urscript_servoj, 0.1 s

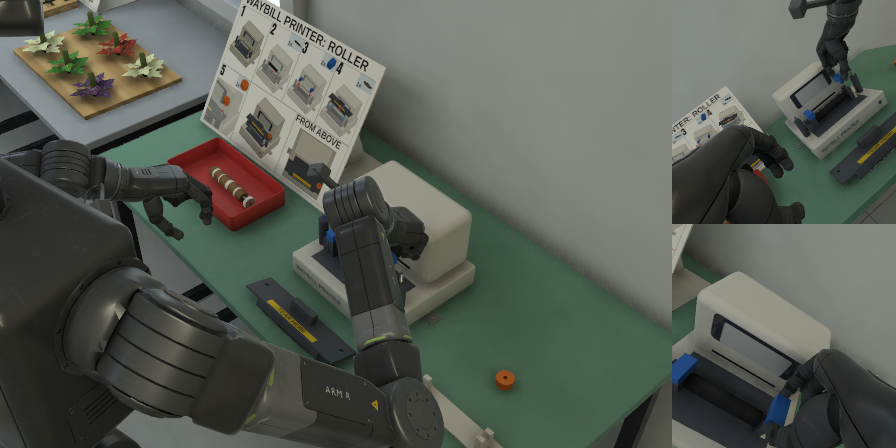R joints 38 27 -41 103 18 -86 59, 524 -149 125, 4 13 -99, 97 -26 0, 15, tips 15 26 124, 15 68 125, 7 44 63, -10 42 56, -22 42 51. L joints 14 55 -37 134 26 -49 37, 384 139 152, 25 -24 -94, -83 44 -34, 35, tips 15 -22 125, 23 -71 125, 6 -71 125, -10 -40 66, -22 -39 60. Torso joints 364. Base. Camera -303 -647 1052, 61 44 -66, 58 -81 -1
servoj([0.6579, 0.4748, -0.7199, 1.7943, 0.3137, -1.5024, 1.0341]) # right
rq_move(216) # right
set_thumb([0.015, 0.026, 0.124]) # right
set_index([0.015, 0.068, 0.125]) # right
set_middle([0.007, 0.044, 0.063]) # right
set_ring([-0.010, 0.042, 0.056]) # right
set_little([-0.022, 0.042, 0.051]) # right
servoj([0.2453, 0.9587, -0.6479, 2.3379, 0.4540, -0.8478, 0.6496]) # left
rq_move(163) # left
set_thumb([0.015, -0.022, 0.125]) # left
set_index([0.023, -0.071, 0.125]) # left
set_middle([0.006, -0.071, 0.125]) # left
set_ring([-0.010, -0.040, 0.066]) # left
set_little([-0.022, -0.039, 0.060]) # left
set_torso([0.364])
set_base([0.000, 0.000, 0.0000])

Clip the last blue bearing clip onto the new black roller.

servoj([0.6420, 0.4766, -0.7305, 1.7803, 0.3015, -1.4698, 1.0416]) # right
rq_move(254) # right
set_thumb([0.016, 0.043, 0.119]) # right
set_index([0.018, 0.050, 0.120]) # right
set_ring([-0.011, 0.042, 0.057]) # right
servoj([0.2456, 0.9597, -0.6475, 2.3381, 0.4551, -0.8472, 0.6496]) # left
rq_move(164) # left
set_index([0.023, -0.072, 0.125]) # left
set_ring([-0.010, -0.041, 0.065]) # left
set_little([-0.021, -0.039, 0.060]) # left
set_base([0.000, 0.000, 0.0001])
